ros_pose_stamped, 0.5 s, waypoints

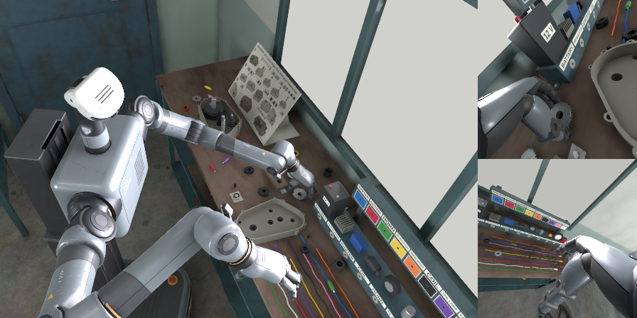R 515 -300 451, 0 0 -100, 100 0 0, 96, tips 17 -13 122, 29 106 123, 6 107 125, -18 107 121. L 674 287 16, 1 0 -100, -98 20 -1, 48, tips 16 -11 124, 26 -76 125, 6 -75 124, -13 -40 63. Base. Camera 451 -707 1303, -2 66 -75, 99 9 5
right_pose: {position: {x: 0.5154, y: -0.3001, z: 0.4505}, orientation: {x: 0.707, y: 0.707, z: 0.001, w: 0.000}}
right_gripper: {position: 0.0960}
right_thumb: {thumb_x: 0.0168, thumb_y: -0.0127, thumb_z: 0.1219}
right_index: {index_x: 0.0291, index_y: 0.1060, index_z: 0.1235}
right_middle: {middle_x: 0.0056, middle_y: 0.1070, middle_z: 0.1246}
right_ring: {ring_x: -0.0180, ring_y: 0.1068, ring_z: 0.1211}
left_pose: {position: {x: 0.6745, y: 0.2871, z: 0.0160}, orientation: {x: -0.634, y: 0.773, z: -0.002, w: 0.003}}
left_gripper: {position: 0.0479}
left_thumb: {thumb_x: 0.0162, thumb_y: -0.0108, thumb_z: 0.1235}
left_index: {index_x: 0.0262, index_y: -0.0756, index_z: 0.1246}
left_middle: {middle_x: 0.0056, middle_y: -0.0747, middle_z: 0.1242}
left_ring: {ring_x: -0.0132, ring_y: -0.0404, ring_z: 0.0632}
base: {forward: 0.0000, left: 0.0000, turn_left: 0.000}

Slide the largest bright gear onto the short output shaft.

right_pose: {position: {x: 0.5168, y: -0.2995, z: 0.4501}, orientation: {x: 0.707, y: 0.707, z: 0.000, w: 0.000}}
left_pose: {position: {x: 0.6388, y: 0.3184, z: 0.0678}, orientation: {x: -0.634, y: 0.773, z: -0.003, w: 0.004}}
left_gripper: {position: 0.0329}
left_thumb: {thumb_x: 0.0171, thumb_y: -0.0260, thumb_z: 0.1223}
left_index: {index_x: 0.0252, index_y: -0.0690, index_z: 0.1239}
left_middle: {middle_x: 0.0056, middle_y: -0.0679, middle_z: 0.1235}
left_ring: {ring_x: -0.0132, ring_y: -0.0405, ring_z: 0.0591}
